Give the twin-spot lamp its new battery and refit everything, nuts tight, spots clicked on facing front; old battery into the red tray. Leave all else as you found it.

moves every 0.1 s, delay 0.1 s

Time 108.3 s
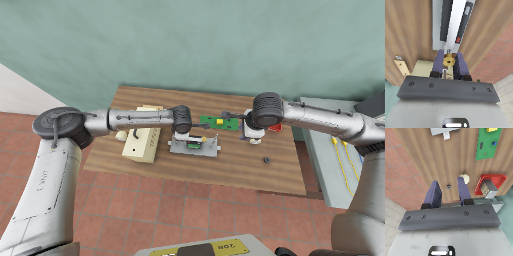C566 R553625298500600500511500599037e631582274 L491650304500600500489500401023e414584285 E493566

L500507500
L500507500
L500507500
hold
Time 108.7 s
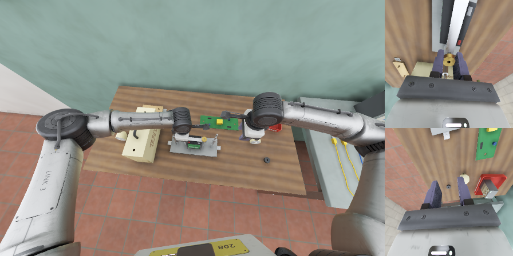C566 R553625298500600500511500599037e631582274 L491653304500600500489500401023e414586285 E493566

hold
hold
L500502500
L500504500500500500510
hold
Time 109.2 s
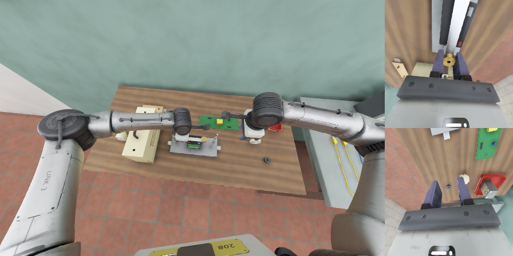C566 R553625298500600500511500599037e631582274 L491654304500600500489500401023e415587285 E493566

L500501500
hold
hold
hold
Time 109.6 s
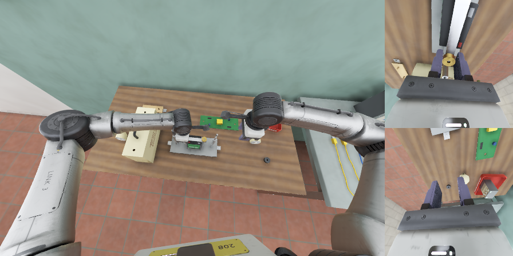C566 R553625298500600500511500599037e631582274 L491655304500600500489500401031e415587285 E493566

L501500500
L508501499
L515502498
L512502503
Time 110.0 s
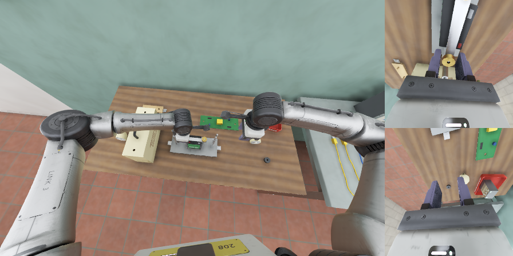C566 R553625298500600500511500599037e632582274 L492655304500600500489500401033e416588285 E493566

L503501508
L483500509
L468500506
L471499498
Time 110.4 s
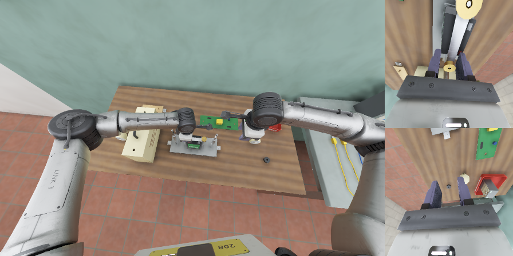C566 R553625298500600500511500599037e631582274 L494656305500600499489499401034e417588285 E493566

L489499488
L518500486
L535501491e528502510
L532500500
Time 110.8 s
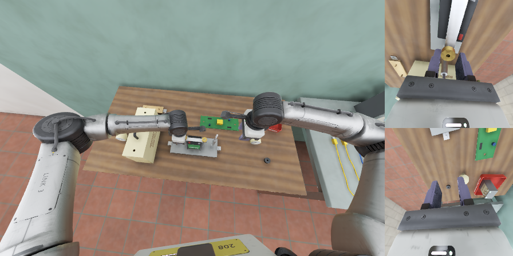C566 R553625298500600500511500599037e632582274 L489656303500600501490501401034e413588283 E493566

L513501509
L482500513
L463499509
L468499498
